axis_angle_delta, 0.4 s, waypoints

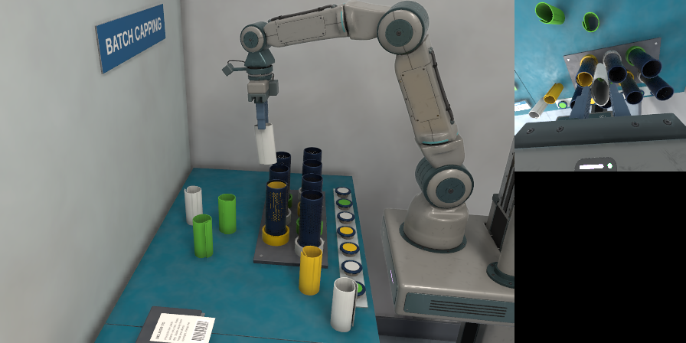R 520 -106 343, -7 1 -100, -6 -100 -1, 29. Base. Camera 369 1061 756, 13 -89 -43, -99 -14 0

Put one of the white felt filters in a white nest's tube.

position: -2.6 -4.4 -1.5; rotation: 0.02 1.00 0.04 1.4; gripper: 2.6
base: 0.0 0.0 0.0
